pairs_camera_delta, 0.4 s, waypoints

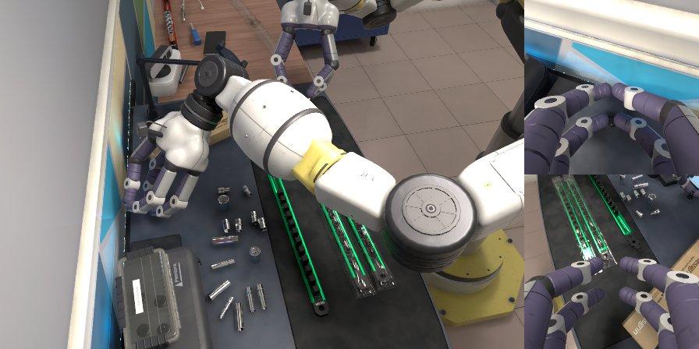R 105 -224 1070, -9 99 14, -99 -11 13, 26, tips 29 -26 235, 29 26 235, -29 26 235, -29 -26 234. L -272 63 928, -57 75 33, -51 -64 58, 0, tips 29 12 234, 29 -12 233, -29 -17 234, -29 17 234. Camera 784, -2 -66 -75

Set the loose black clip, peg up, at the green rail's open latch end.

R: position x=+0 y=+0 z=+0 grip=+1 thumb thumb_x=+0 thumb_y=+0 thumb_z=+0 index index_x=+0 index_y=+0 index_z=+0 middle middle_x=+0 middle_y=+0 middle_z=+0 ring ring_x=+0 ring_y=+0 ring_z=+0 | L: position x=+14 y=-32 z=-23 thumb thumb_x=+0 thumb_y=-18 thumb_z=-8 index index_x=+0 index_y=+25 index_z=-12 middle middle_x=+0 middle_y=+28 middle_z=-13 ring ring_x=+0 ring_y=-28 ring_z=-13
